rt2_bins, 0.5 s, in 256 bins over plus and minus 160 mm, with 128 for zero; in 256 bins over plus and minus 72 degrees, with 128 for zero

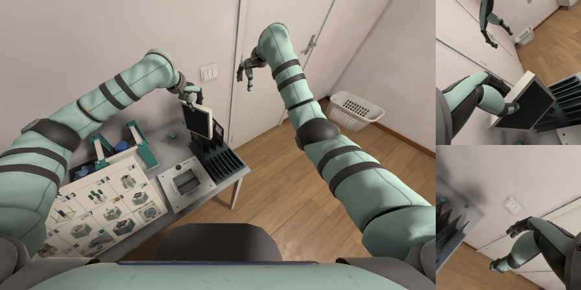R 645 -106 375, 0 -1 -100, 92 40 0, 64, tips 13 1 104, 18 77 106, 4 78 105. L 536 84 344, 0 -1 -100, -81 59 0, 14, tips 14 -26 104, 17 -53 105, 3 -52 105. Base. Head 0 52. Camera 79 1 706, 61 0 -79, 0 -100 0

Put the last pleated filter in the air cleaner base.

0 128 128 128 128 128 128 52 128 128 128 128 128 128 128 128 128 138 224 131 128 128 160 255 128 128 128 128 128 128 128 128 128 128 128 128 128 128
